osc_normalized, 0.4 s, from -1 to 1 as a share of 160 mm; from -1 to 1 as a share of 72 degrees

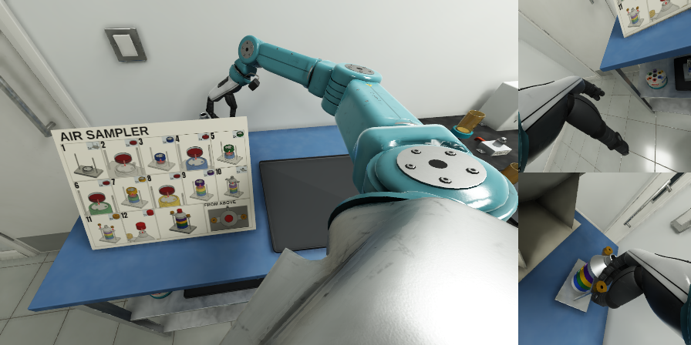R 571 -464 1003, 0 0 -100, 81 59 0, 27, tips 15 26 125, 21 68 125, 4 68 125. L 364 196 892, -6 0 -100, -100 0 6, 96, tips 15 12 123, 21 -106 124, 4 -106 125. Base. Head -53 46. Camera 118 -64 1361, 42 -55 -72, -80 -61 0

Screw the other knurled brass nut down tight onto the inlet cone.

[0.000, 0.000, -0.005, 0.001, -0.001, -0.134, 0.88, 0.000, 0.023, 0.000, 0.000, -0.029, 0.000, 0.000, -0.032, 0.000, 0.000, 0.000, 0.000, 0.000, 0.000, 0.000, -1.00, 0.000, 0.000, 0.000, 0.000, 0.000, 0.000, 0.000, 0.000, 0.000, 0.000, 0.000, 0.000, 0.000, 0.000]
